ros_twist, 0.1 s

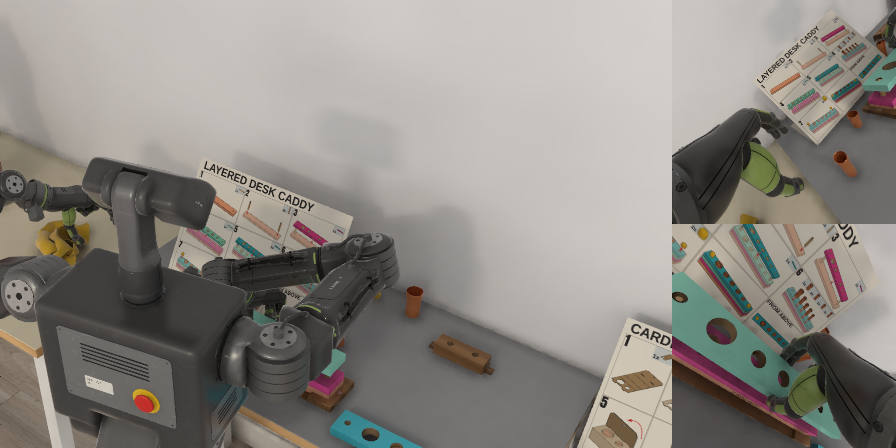R 390 -33 95, 2 -19 -98, 98 -20 6, 51, tips 15 14 124, 24 80 125, 6 80 125, -10 43 56, -22 42 51. L 442 403 182, 26 -24 -94, -77 54 -35, 70, tips 15 -5 124, 24 -89 125, 6 -90 125, -10 -40 66, -21 -39 59. Base. Camera -853 -616 1300, 78 28 -57, 36 -93 4

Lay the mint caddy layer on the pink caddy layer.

right_twist: {linear: {x: 0.006, y: 0.005, z: -0.021}, angular: {x: 0.00, y: 0.00, z: 0.00}}
right_gripper: {position: 0.037}
right_thumb: {thumb_x: 0.000, thumb_y: 0.000, thumb_z: 0.000}
right_index: {index_x: 0.000, index_y: 0.000, index_z: 0.000}
right_middle: {middle_x: 0.000, middle_y: 0.000, middle_z: 0.000}
right_ring: {ring_x: 0.000, ring_y: 0.000, ring_z: 0.000}
right_little: {little_x: 0.000, little_y: 0.000, little_z: 0.000}
left_twist: {linear: {x: 0.000, y: 0.000, z: 0.000}, angular: {x: 0.00, y: 0.00, z: 0.00}}
left_gripper: {position: 0.070}
left_thumb: {thumb_x: 0.000, thumb_y: 0.000, thumb_z: 0.000}
left_index: {index_x: 0.000, index_y: 0.000, index_z: 0.000}
left_middle: {middle_x: 0.000, middle_y: 0.000, middle_z: 0.000}
left_ring: {ring_x: 0.000, ring_y: 0.000, ring_z: 0.000}
left_little: {little_x: 0.000, little_y: 0.000, little_z: 0.000}
cmd_vel: {linear: {x: 0.000, y: 0.000}, angular: {z: 0.00}}
